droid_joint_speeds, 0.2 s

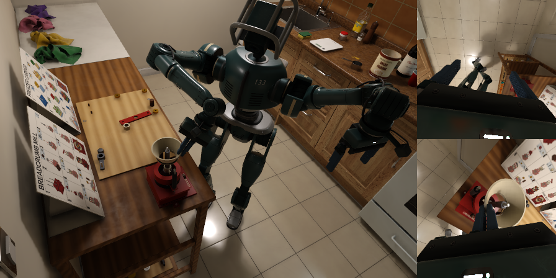R joints 116 14 -105 94 -95 92 55, 514 -66 246, 43 -31 -85, 26 -86 45, 4. L joints 150 49 -130 65 -62 114 -125, 438 432 433, 0 1 -100, 72 -69 0, 110. Torso joints 407. Base. Camera 1095 266 989, -66 -27 -71, -47 88 10

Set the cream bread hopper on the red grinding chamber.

[-0.20, -0.03, -0.18, 0.10, -0.19, -0.18, 0.20, 1.00, 0.00, 0.00, 0.00, -0.01, 0.00, 0.00, 0.00, 0.00, -0.001, 0.000, 0.000, 0.00]
